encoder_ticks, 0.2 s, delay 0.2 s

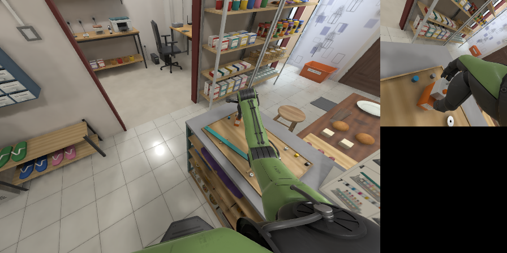R joints 39 27 73 -82 21, 629 -444 85, -8 -12 -99, 82 -57 0, 57, tips 14 11 124, 23 83 125, 6 84 125, -10 40 66. Torso joints 730. Base. Camera 127 -17 623, 65 -14 -75, -21 -98 0
2491,2351,2873,1116,2285,57,14,11,124,23,83,125,6,84,125,-10,40,66,730,0,0,2048

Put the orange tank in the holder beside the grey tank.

2491,2351,2873,1116,2285,41,15,17,124,24,78,125,6,78,125,-10,40,66,730,0,0,2048
